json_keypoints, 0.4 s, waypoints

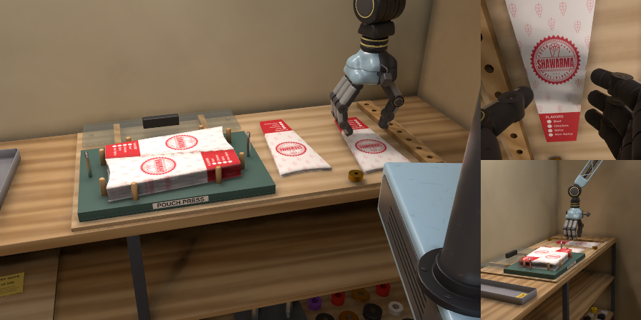R 687 154 67, 0 0 -100, -12 99 1, 71, tips 0 -48 176, 30 46 178, 0 46 178, -30 46 178. Camera -432 396 582, 87 4 -49, 4 -100 -1
{"arm": {"points": [687.4, 153.4, 186.7, 692.5, 109.0, 66.5, 681.5, 198.9, 66.9], "thumb": [0.0, -47.8, 175.6], "index": [30.3, 45.5, 177.8], "middle": [0.0, 46.1, 177.8], "ring": [-30.3, 46.1, 177.8]}}

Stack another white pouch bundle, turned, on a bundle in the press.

{"arm": {"points": [689.6, 149.6, 158.7, 694.6, 105.4, 38.5, 683.7, 194.9, 38.9], "thumb": [0.0, -47.6, 175.7], "index": [30.3, 45.6, 177.7], "middle": [0.0, 46.6, 177.8], "ring": [-30.3, 46.7, 177.8]}}
